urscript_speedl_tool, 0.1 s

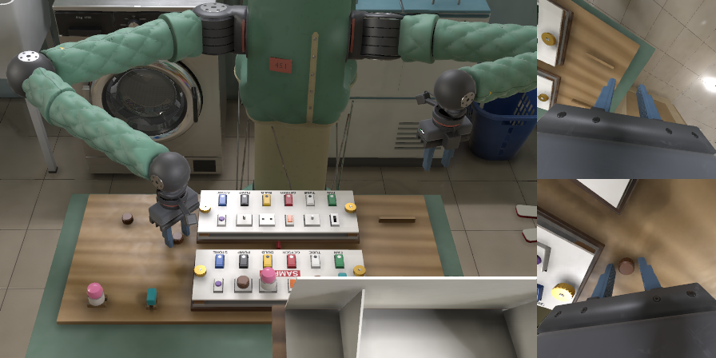R -197 1204 1088, 0 100 1, -69 1 -72, 41. L 411 1052 1190, 0 100 0, 96 0 29, 38. Base. Camera 1232, 1 68 73, 100 -2 0

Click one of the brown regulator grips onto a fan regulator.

speedl(in_tool([0.001, -0.002, 0.004, 0.00, 0.00, 0.00]), a=5) # right
rq_move(218) # right
speedl(in_tool([0.000, 0.000, 0.000, 0.00, 0.00, 0.00]), a=5) # left
rq_move(167) # left
set_base([0.000, 0.000, 0.00])
